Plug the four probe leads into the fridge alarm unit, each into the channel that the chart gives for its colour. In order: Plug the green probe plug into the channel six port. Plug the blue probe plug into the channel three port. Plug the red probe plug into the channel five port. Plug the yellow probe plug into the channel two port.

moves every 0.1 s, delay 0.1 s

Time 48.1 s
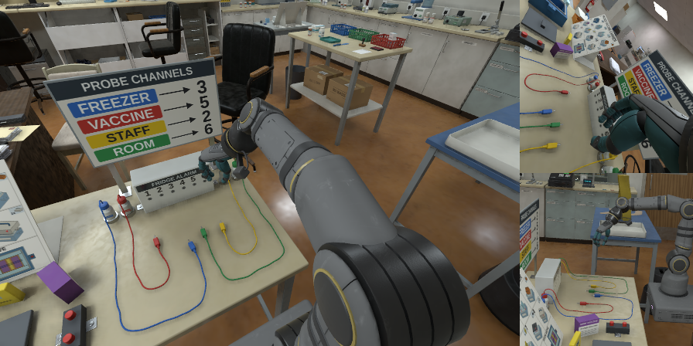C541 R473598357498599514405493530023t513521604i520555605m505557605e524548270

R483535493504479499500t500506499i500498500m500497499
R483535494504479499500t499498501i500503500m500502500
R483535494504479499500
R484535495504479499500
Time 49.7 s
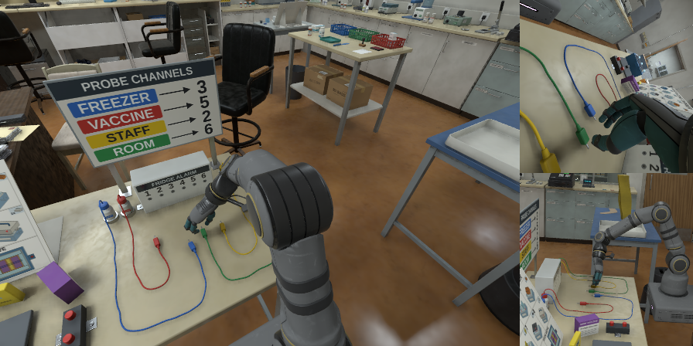C541 R459640354482596523420500440021t512523604i520556605m505556605e509554298

hold
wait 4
R501507501
R501515501501501500500
R501521501
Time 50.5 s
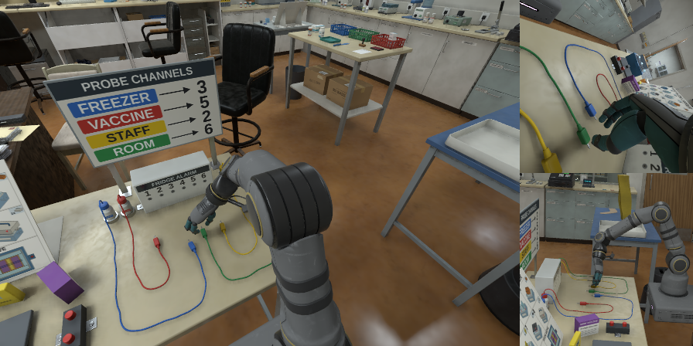C541 R459642354482596523420500440021t512523604i520556605m505556605e508555299

R500522500
R500519500
R500515500500501499500t500502500i500498500m500498500
R501510500t500505500i500496500m500495500
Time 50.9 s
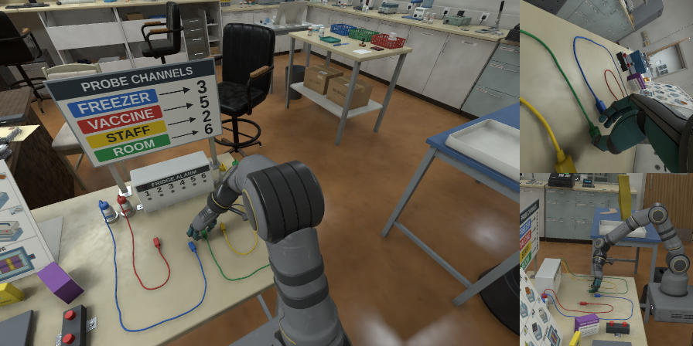C541 R459649354483596524420500441021t513523604i520556605m505556605e507556302

R501506500
Rt500504500i500496500m500495500
R500501501t500504500i500496500m500495500
Rt500504500i500496500m500495500
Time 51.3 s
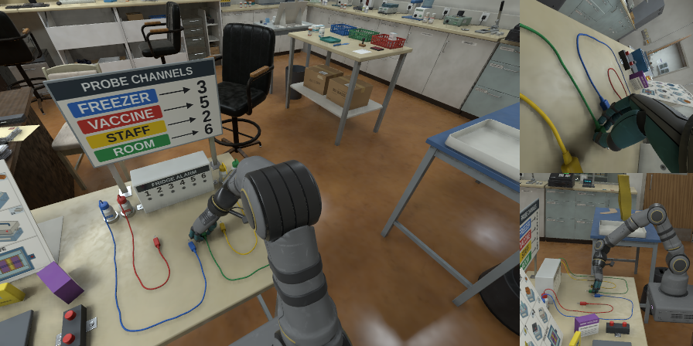C541 R459651354483596524419501441012t513527605i520552605m505551605e507557303

Rt500499500i500495500m500501500
Ri500495500
Rt501508498i500498499m500496498
Rt501515496i499495498m499492497
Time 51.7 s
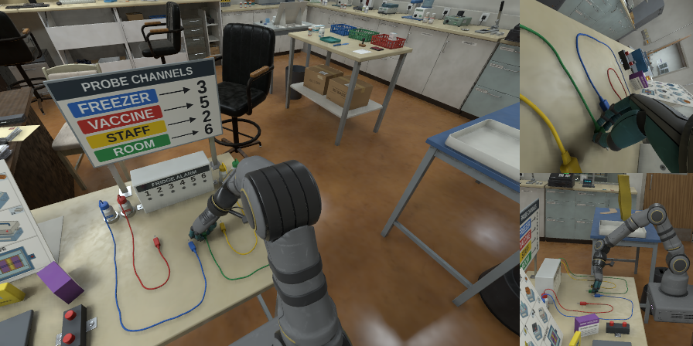C541 R459651354483596524419501441011t513527605i520549606m506551605e507557303

Rt502520493i498493496m499490496
hold
Ri499492497m500490496
hold
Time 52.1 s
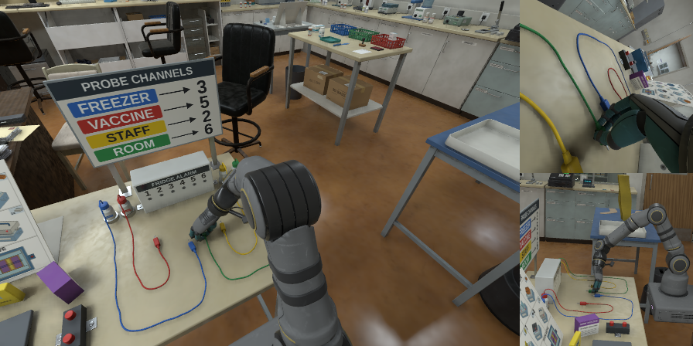C541 R459651354483596524419501441008t513529604i519549605m505549605e507557303

Rt501517494
hold
R501499501
R500490502
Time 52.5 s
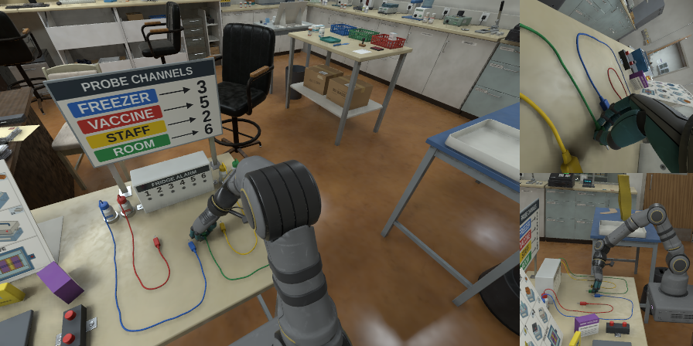C541 R459651354483596524419501441008t513529605i520548605m506549605e507557303

R500480505
R502469516
R505465531500499501500
R509472547
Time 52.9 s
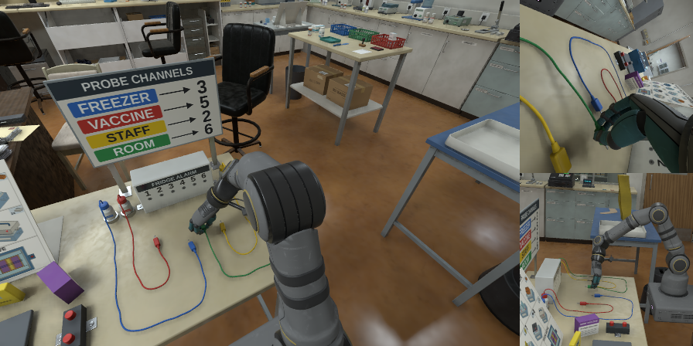C541 R459642359483596524419501441008t513529605i520548605m506549606e508556302

R510483556
R508493557
R503498552500499500500
R497500540
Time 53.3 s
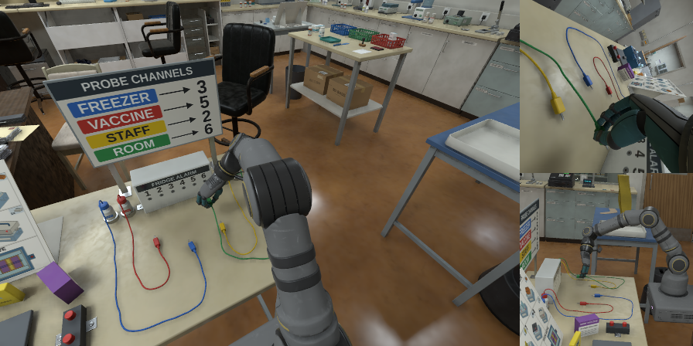C541 R462637376483596523420500440008t513529605i520548605m506549606e506562310

R493502528
R494501515
R497501506500500501500
hold
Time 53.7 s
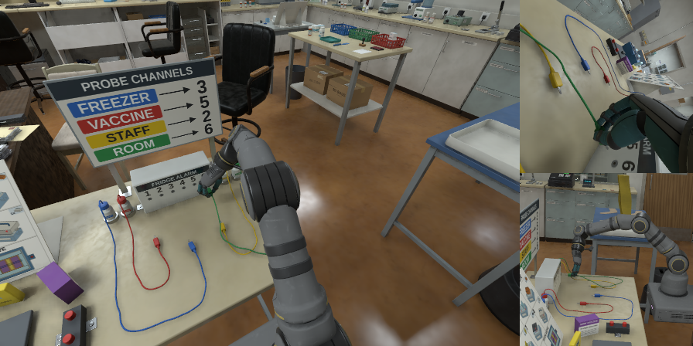C541 R460638385483596523421500439008t513529605i520548605m506549606e504570320

hold
hold
R498498508502500501500i498494498m498489495
R495498514502499501500
R494498516
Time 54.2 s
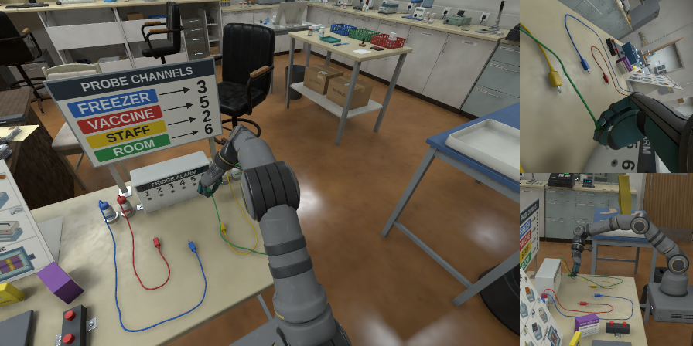C541 R460638387481595524421500439008t513529605i520549605m505549605e504572321

R494500512
R496499508
R497500507
R497499506
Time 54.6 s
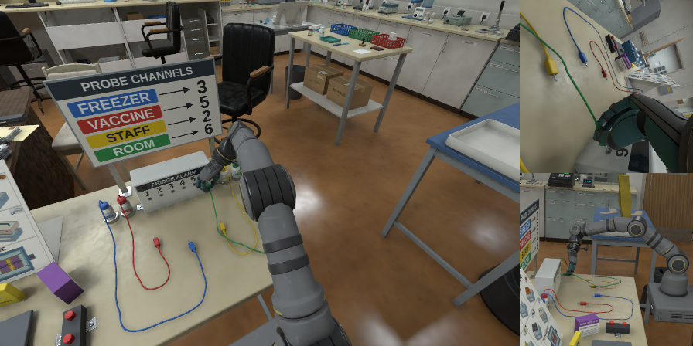C541 R458638390481595524421500438008t513529605i519549605m504549605e503575324

R497500506
hold
Rt498516494i499491497
R499500505
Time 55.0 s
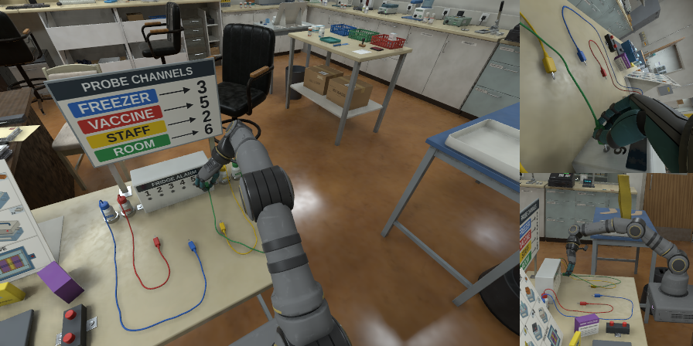C541 R457637392481595524421500438007t515530604i520551606m504549606e503577325

hold
Rt496515494
hold
hold
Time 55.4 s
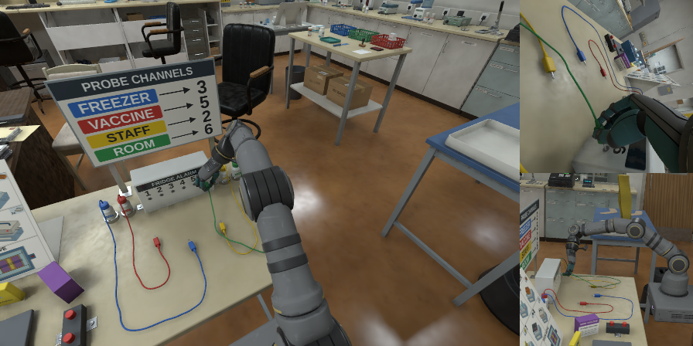C541 R457637392481595524421500438007t515530604i521551606m504549606e503577326

R501501501
R502501497
R502501496t495515494m500489494
R500501496
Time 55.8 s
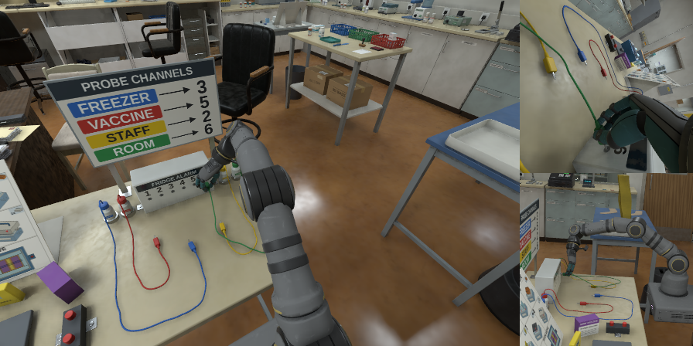C541 R457637391481595524421500439007t513529604i520549605m504549606e503576324

hold
Rt499517494i498495498
hold
hold
